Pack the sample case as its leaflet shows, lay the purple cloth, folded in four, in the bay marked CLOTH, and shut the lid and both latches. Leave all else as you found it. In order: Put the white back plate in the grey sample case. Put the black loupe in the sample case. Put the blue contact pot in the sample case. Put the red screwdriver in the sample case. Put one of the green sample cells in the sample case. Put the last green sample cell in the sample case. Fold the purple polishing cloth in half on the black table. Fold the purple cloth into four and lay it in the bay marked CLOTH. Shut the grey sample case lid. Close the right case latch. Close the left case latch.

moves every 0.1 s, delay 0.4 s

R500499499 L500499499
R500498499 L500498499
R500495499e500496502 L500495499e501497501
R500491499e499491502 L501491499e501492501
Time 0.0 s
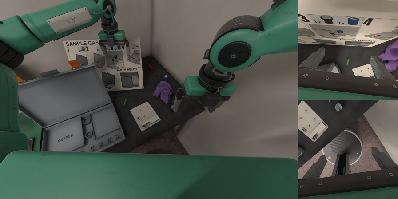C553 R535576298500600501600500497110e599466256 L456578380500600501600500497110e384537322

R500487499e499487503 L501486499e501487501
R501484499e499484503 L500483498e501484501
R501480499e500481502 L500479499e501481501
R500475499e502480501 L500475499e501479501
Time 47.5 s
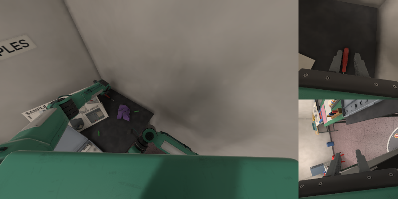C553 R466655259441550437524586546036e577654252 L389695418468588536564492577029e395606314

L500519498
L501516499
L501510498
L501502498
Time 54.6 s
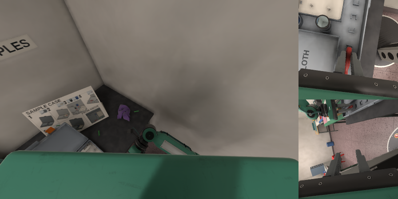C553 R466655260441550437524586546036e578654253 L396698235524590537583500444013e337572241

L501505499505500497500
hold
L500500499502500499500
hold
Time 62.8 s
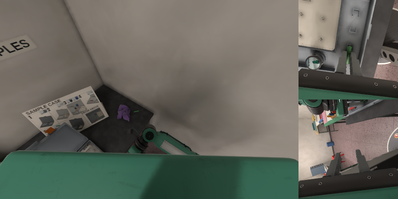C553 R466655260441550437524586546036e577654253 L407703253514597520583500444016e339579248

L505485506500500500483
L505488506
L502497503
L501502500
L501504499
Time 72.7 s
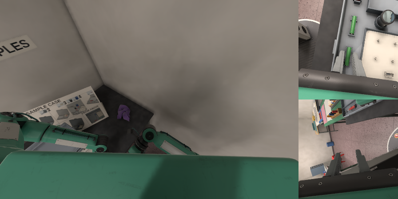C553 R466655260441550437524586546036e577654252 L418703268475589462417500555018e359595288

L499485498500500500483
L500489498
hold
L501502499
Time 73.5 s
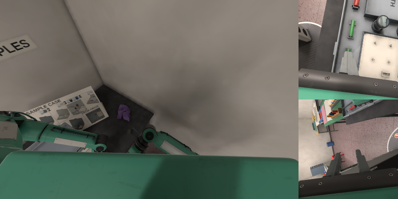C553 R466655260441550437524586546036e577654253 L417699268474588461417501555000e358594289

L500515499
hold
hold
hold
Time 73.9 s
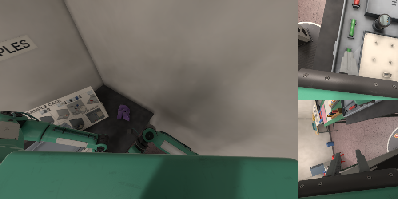C553 R466655260441550437524586546036e577654253 L417701268474588460417500555000e358595289

hold
R503501512503504498500 L500506499
R507505526506508496500 L500495500
R513508542509513494500 L501480501501499499500
R518510552511517493500 L504466503501496499539
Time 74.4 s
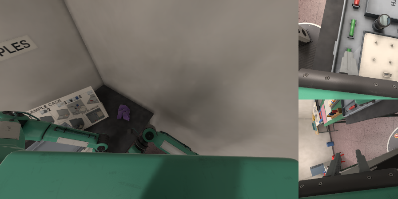C553 R466655260441550437524586546036e577654253 L417701268473587460417500555000e359595290

R521512560512519491500 L511468515503487499500
R522513562512520489500e512495511 L517478528504478499500
R521513562511520489500 L520487536505473498500
R520512557510519489500 L520492538505473498500
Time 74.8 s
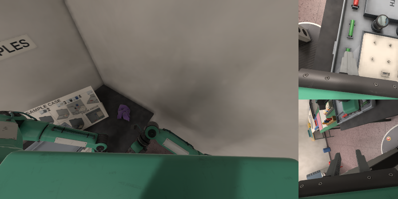C553 R469657270438558447534581549036e581653255 L417697268474588460417501555000e358593288

R516509543507515491500 L516495530504478499500
R512506530505511494500 L513496522503483500500
R507503514503505497500 L507498510502491500500
R503501503 L503499502
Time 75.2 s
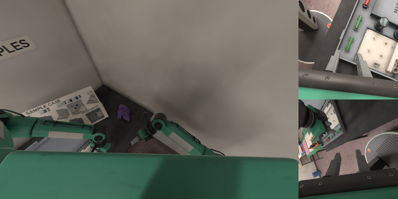C553 R477662296437574476558566548036e586650260 L423687278487591460405500531039e353587286

R501500499 Le501498503
hold
hold
L501499500 B499500501
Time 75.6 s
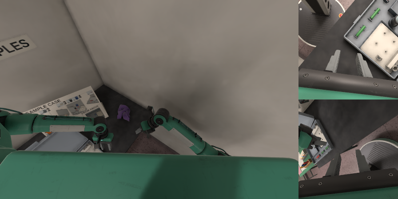C553 R482665309441580492571556542036e587649262 L428686288498592461400500506039e353586286

B495501511
B486502528
B477503546
B472503556
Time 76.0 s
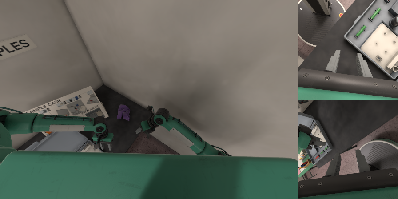C553 R482665309442581492571556542036e587649263 L428686288498592462400500506039e354585287

B472504556
B476503548
B485502530
hold
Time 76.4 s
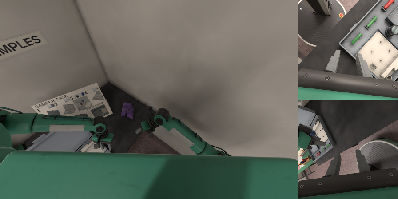C553 R482665308441581492571556542036e587649261 L428686287498592461400500506039e353585285

hold
hold
hold
hold
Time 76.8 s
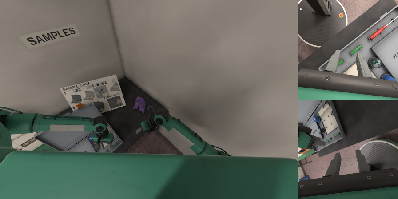C553 R483665310442581492571556543036e589649265 L429686289498593462400501506039e355585289

hold
hold
hold
hold
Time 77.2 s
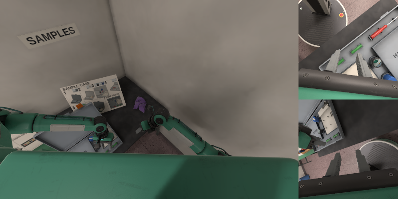C553 R482665309441581492571556542036e587649262 L428686288498592462400500507039e353585286

hold
R502504509503501498500 L506500510502492500500
R503509520507501495500 L512501523503484500500
R504516535511502493500 L517502536504476501500
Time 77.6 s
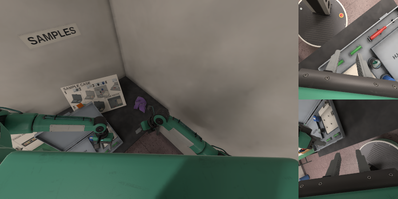C553 R482665309441581492571556542036e587649263 L428686288498592462400500506039e354585287

R506521545513503491500 L519503544505470502500
R507523552515504489500 L521504547506468502500
R507524554517505488500 L521503547506468502500
R508524556518506489500 L520503547506467503500e513506515
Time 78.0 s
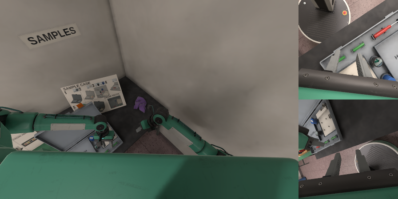C553 R483667314444583496573551544036e587649265 L430686293502593464400500496039e354586288

R509524555517506489500 L520503547506467504500
R508522551516506490500 L520503548505468505500
R507519546514506492500 L519503547504468505500
R505514535511505494500 L519502547504467506500
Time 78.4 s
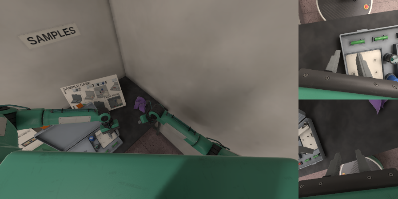C553 R485677334458589516582530549036e583646273 L438688312514596474412500453039e358589291

R505510524508504496500 L519502547504467506500
R503505511505502498500 L519502547503468506500
L518502547502467506500
L518502547501467506500e536509525
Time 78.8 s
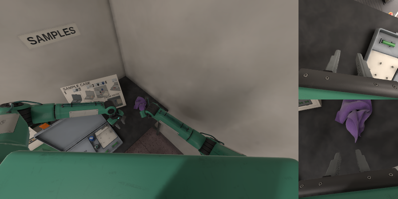C553 R488687356473588539588507546036e578645278 L446689332517598488443499418039e365592298

L518502545500468506500e538507525
L518501545500468507500
L517502542500469506500
L514501534500475505500
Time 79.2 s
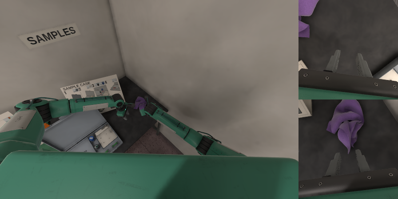C553 R489690363478586547590500543036e575645280 L454690352512599498487499401039e376598306

L510500524499481503500
L505499512500490502500
hold
L500499499
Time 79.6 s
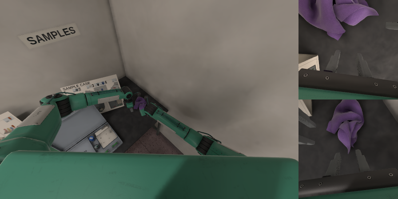C553 R489690363478586547590500543036e575645279 L461692371503600500533499406039e392601316

L500499499500500500500
hold
R500501499500500500497 L501501499
R499509497 L501511500500497500500
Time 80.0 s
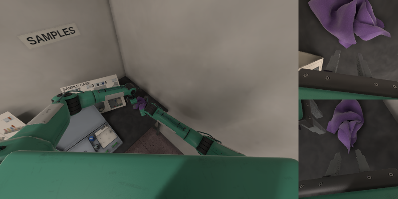C553 R489690362478586547590500543036e575645279 L463692378500600500549500413039e400602319

R497519495 L500521502500494500500
R497523496 L500526502500494500500
R497520500 L500523501501495500500
R497516504 L501520500e513508500
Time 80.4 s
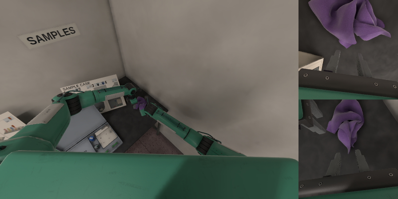C553 R489690362478586547590500543033e575645279 L463692378500600500549500413039e400602319

R497513505 L500516499
R498507503 L500508500
L500506499
hold
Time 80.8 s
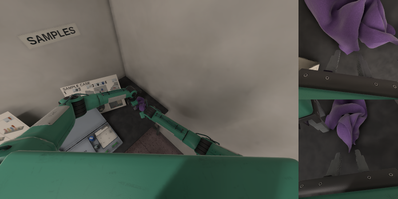C553 R488698362478586547590500543033e573646278 L463702379500600500556500417039e405607318

R500500501
hold
R499500503 L500504498
R498501505500500500467 L499503498499500500461
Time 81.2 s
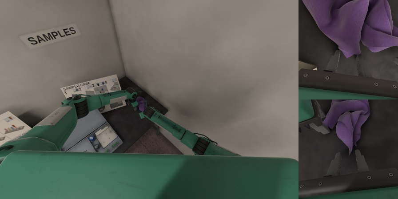C553 R487702364478586547590500543033e571646279 L463705380500600500557500418039e407608319

R498501505 L500502498
R499500502 L501502498
R500499500 L504502496
hold
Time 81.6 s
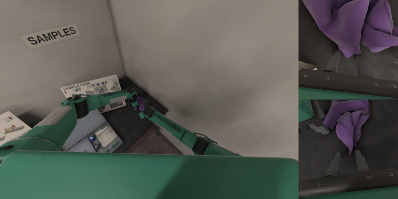C553 R487702364478586547590500543033e570646279 L463705380500600500557500418039e406608319

R500499500 L504502497
R500499501e500497506
hold
L504502497
